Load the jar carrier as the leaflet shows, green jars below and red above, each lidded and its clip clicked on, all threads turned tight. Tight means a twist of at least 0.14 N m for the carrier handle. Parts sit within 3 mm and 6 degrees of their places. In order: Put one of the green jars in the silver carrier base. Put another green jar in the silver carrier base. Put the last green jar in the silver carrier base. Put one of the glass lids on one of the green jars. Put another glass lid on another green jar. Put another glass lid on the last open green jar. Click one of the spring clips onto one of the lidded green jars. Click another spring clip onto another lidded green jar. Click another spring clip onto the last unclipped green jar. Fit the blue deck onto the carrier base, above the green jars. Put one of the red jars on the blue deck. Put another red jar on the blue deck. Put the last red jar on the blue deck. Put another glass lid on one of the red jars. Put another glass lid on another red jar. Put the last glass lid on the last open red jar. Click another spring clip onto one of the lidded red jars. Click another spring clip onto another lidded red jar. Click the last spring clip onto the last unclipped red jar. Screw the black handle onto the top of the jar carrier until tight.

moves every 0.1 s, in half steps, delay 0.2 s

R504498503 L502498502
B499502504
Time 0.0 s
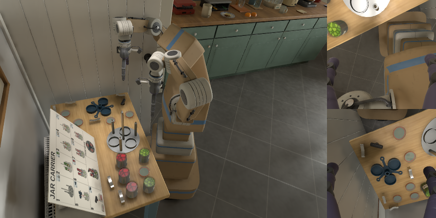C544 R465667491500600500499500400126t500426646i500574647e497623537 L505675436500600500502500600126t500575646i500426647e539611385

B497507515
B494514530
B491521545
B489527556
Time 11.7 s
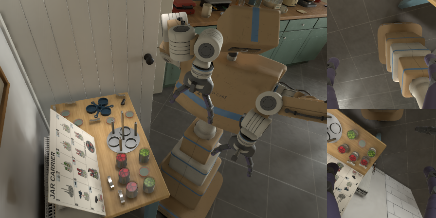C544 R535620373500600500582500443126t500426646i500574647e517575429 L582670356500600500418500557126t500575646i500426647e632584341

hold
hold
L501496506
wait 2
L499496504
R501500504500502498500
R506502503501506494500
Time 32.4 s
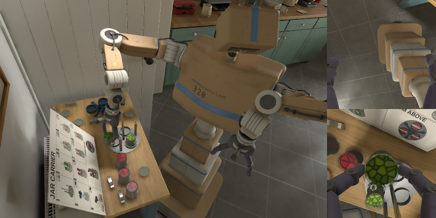C544 R454699405484598486434500575046t500469646i500532646e453612465 L582670356500600500418500557126t500575646i500426647e633584341

R468498567
R468498567500504500500
R470498568e500506565
R472498568
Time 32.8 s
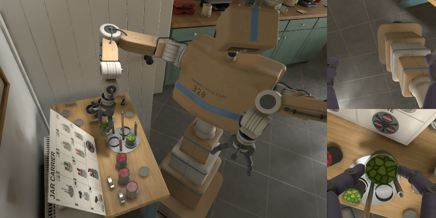C544 R446700420484598486436500577046t500469646i500532646e451614481 L582670357500600500418500557126t500575646i500426647e633584341

R477500569502502500500
R494500570
R514500572
R533500565
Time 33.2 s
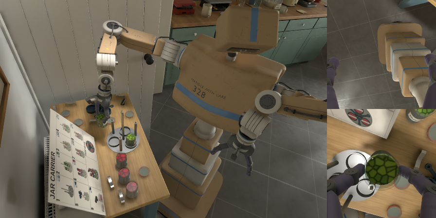C544 R440700435484598487438500578046t500469646i500532646e452618496 L582670357500600500418500557126t500575646i500426647e633584341

R547502553
R561510535500502500500
R569518514500504500500
R568522492502506500500
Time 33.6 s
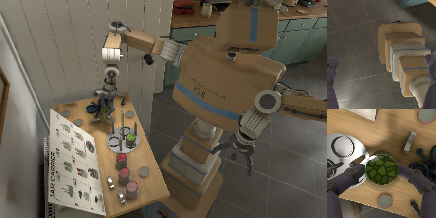C544 R448702447483598487438500578046t500469646i500532646e455623507 L582670357500600500418500557126t500575646i500426647e633584341

R565522475
R561522464500504498500e479478413
R558522462500506498500e483482401
R542528469e490496419
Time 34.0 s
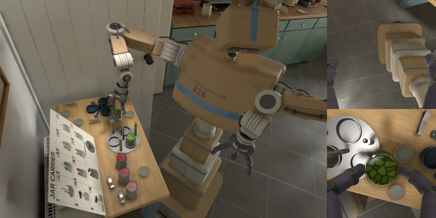C544 R461707445482598488440499580046t500469646i500532646e452620494 L582670356500600500418500557126t500575646i500426647e632584341

R528532481e495510450
R514518492e498508479
hold
hold
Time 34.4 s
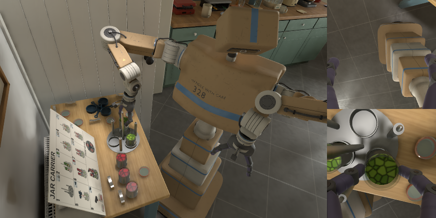C544 R469714439483598489443499582046t500469646i500532646e450620481 L582670356500600500418500558126t500575646i500426647e632584341

R502494500498500500500
hold
hold
hold
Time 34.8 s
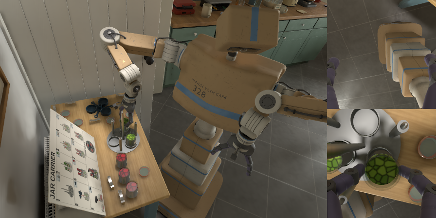C544 R469714439483598488443500582046t500469646i500532646e450620482 L582670357500600500418500558126t500575646i500426647e632584341

hold
R502496498
R504496499
R504496499
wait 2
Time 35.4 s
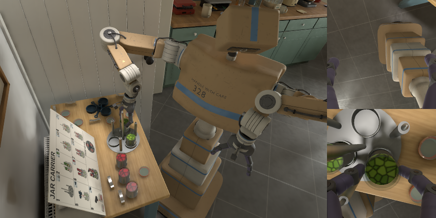C544 R469714439483598488442500582046t500469646i500532646e450620482 L582670357500600500418500557126t500575646i500426647e632584341

hold
R504514501
R504532501
R504532503
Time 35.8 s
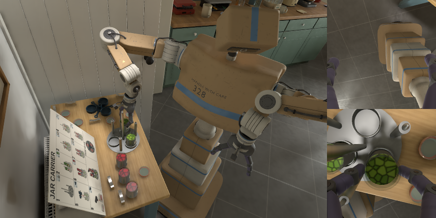C544 R469716438483598488443500582046t500469646i500532646e450621481 L582670357500600500418500558126t500575646i500426647e632584341

R504522503
hold
hold
hold
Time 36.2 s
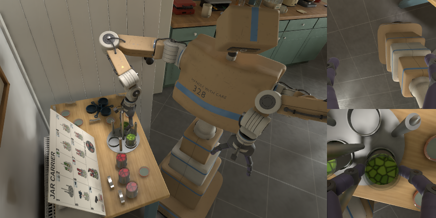C544 R469721438483598488443500582046t500469646i500532646e450625480 L582670357500600500418500557126t500575646i500426647e632584341

R502498500t500513497i500481495
Rt500504499i500493499
Rt500499500i500501500
Rt500497500i500503500
Rt500495500i500505500
Rt500492500i500507500
Rt500494500
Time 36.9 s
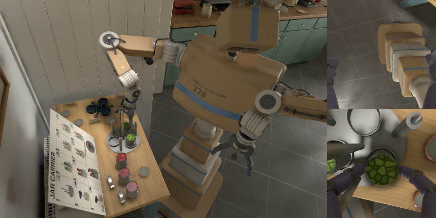C544 R469721438483598488442500582053t500465646i500535646e450625480 L582670357500600500418500557126t500575646i500426647e632584341

Ri500503500
R502492500500502500500
R502470500500512498500
R504446499503522496500
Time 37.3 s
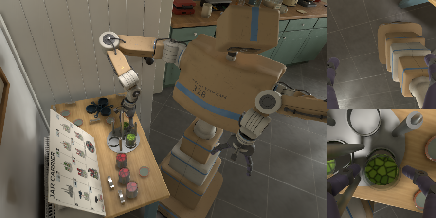C544 R469721438483598488443500582064t500459646i500540646e450625480 L582670357500600500418500558126t500575646i500426647e632584341

R512430490503530496500
R522424478503534496500e512440447
R534430468503536496500e519428430
R542438459505536495500
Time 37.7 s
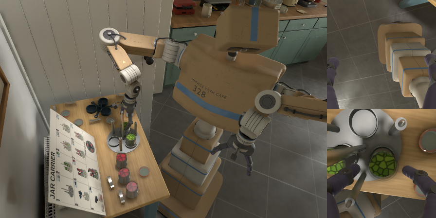C544 R471708436484598492461501592064t500459646i500540646e451615475 L582670357500600500418500557126t500575646i500426647e632584341

R546446449503536494500e532440422
R545452443503536494500e537438427
R540454438501536494500e540450436
R532454435501536494500e534464449
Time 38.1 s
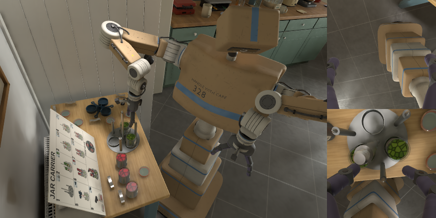C544 R479697427486599497484500599064t500459646i500540646e458601459 L582670356500600500418500558126t500575646i500426647e632584341

R514454433499536494500e527476464
R494454432499536494500e521482473
R470460442499534494500e513490486
R450464452499534494500e511486496
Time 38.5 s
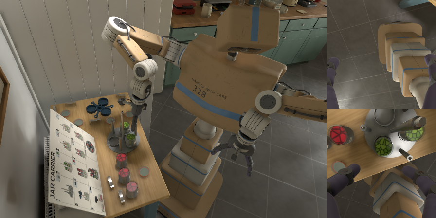C544 R483687411490599502514500599064t500459646i500540646e464594451 L582670356500600500418500558126t500575646i500426647e632584341

R435472464497534495500e508486501
R426482472497536495500e502496500
R422498480496536497500
R425514487496534497500
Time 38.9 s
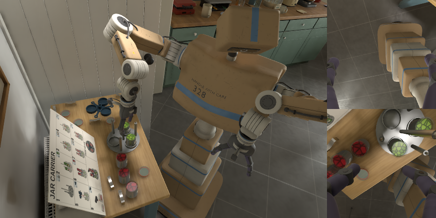C544 R470681402496600503540499592064t500459646i500540646e465592451 L582670356500600500418500558126t500575646i500426647e632584341

R442538494496534497500
R464556498496534497500
R484560501496530499500
R496550501496522499500
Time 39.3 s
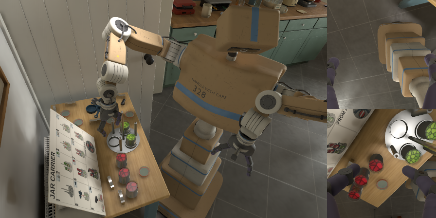C544 R457689400500600502562499578064t500459646i500540646e462599450 L582670356500600500418500557126t500575646i500426647e632584341

R504528503498514500500
R504506503
hold
hold
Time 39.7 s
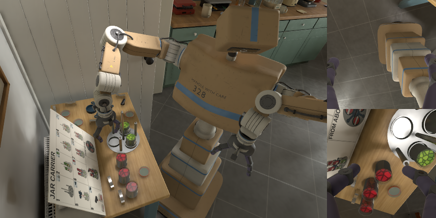C544 R456696400501600500571499571064t500459646i500540646e460604450 L582670356500600500418500558126t500575646i500426647e633584341

hold
B501491499
B502476496
B502462492
